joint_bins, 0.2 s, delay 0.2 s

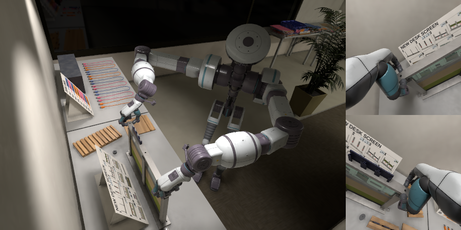R joints 3 92 25 126 -125 82 -100, 596 -516 285, 2 -1 -100, 76 -65 2, 12, tips 24 36 133, 26 82 135, 8 55 79. L joints 122 13 -98 66 88 -48 15, 922 -133 283, 2 -2 -100, -76 65 -3, 13, tips 24 -35 133, 26 -80 135, 9 -55 79. Torso joints 440. Base. Camera 1406 23 1150, -74 -25 -63, -38 92 8

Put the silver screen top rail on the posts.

128 128 127 128 127 128 129 0 128 128 128 128 128 128 128 128 128 128 128 128 129 127 128 129 0 128 128 128 128 128 128 128 128 128 128 128 128 128
